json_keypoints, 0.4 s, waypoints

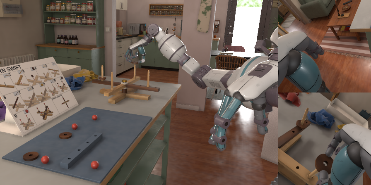R 293 -1027 1040, 4 3 -100, 78 -63 2, 24, tips 25 27 134, 26 87 135, 9 55 79. L 585 138 1089, 0 0 -100, -100 0 0, 119, tips 21 14 152, 30 -130 154, 6 -130 154. Base. Camera 1025 494 1331, -43 -86 -28, -90 44 3
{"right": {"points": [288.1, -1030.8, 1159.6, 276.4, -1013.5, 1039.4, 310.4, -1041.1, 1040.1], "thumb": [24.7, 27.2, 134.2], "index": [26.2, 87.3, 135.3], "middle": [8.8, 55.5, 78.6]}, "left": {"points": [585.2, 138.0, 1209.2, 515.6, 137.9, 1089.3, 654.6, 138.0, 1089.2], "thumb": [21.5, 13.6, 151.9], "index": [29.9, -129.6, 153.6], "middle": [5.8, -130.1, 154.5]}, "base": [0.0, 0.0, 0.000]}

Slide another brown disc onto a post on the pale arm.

{"right": {"points": [288.1, -1030.6, 1150.2, 282.1, -1018.1, 1030.1, 304.5, -1036.2, 1030.6], "thumb": [27.2, 50.5, 124.4], "index": [29.1, 66.1, 127.0], "middle": [8.8, 55.6, 78.6]}, "left": {"points": [585.2, 138.0, 1209.3, 515.6, 138.0, 1089.3, 654.6, 138.0, 1089.2]}}
